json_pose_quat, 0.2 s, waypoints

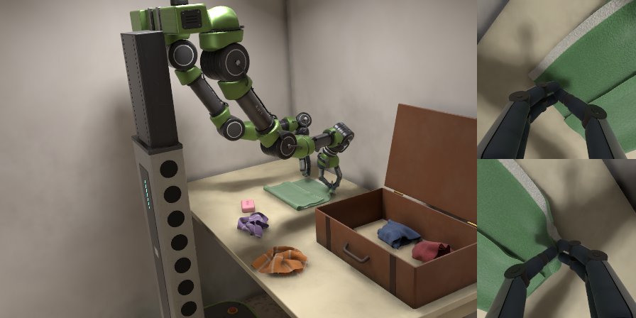R 589 -56 49, 13 1 -99, 76 -64 10, 0, tips 0 -8 146, 12 9 147, -12 9 147. L 585 138 49, 13 0 -99, -72 -69 -10, 0, tips 0 5 145, 12 -4 146, -12 -4 146. Base. Camera -509 -1608 815, 38 87 -31, 90 -43 -9
{"right": {"position": [0.589, -0.056, 0.049], "rotation": [0.025, 0.904, 0.421, 0.062], "gripper": 0.000, "thumb": [0.000, -0.008, 0.146], "index": [0.012, 0.009, 0.147], "middle": [-0.012, 0.009, 0.147]}, "left": {"position": [0.585, 0.138, 0.049], "rotation": [0.027, -0.917, 0.392, -0.061], "gripper": 0.000, "thumb": [0.000, 0.005, 0.145], "index": [0.012, -0.004, 0.146], "middle": [-0.012, -0.004, 0.146]}, "base": [0.000, 0.000, 0.000]}

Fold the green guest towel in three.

{"right": {"thumb": [0.000, 0.009, 0.137], "index": [0.012, -0.005, 0.141], "middle": [-0.012, -0.005, 0.141]}, "left": {"position": [0.588, 0.137, 0.046], "rotation": [0.022, -0.918, 0.392, -0.052], "gripper": 0.020, "thumb": [0.000, 0.023, 0.146], "index": [0.012, -0.023, 0.147], "middle": [-0.012, -0.019, 0.147]}}
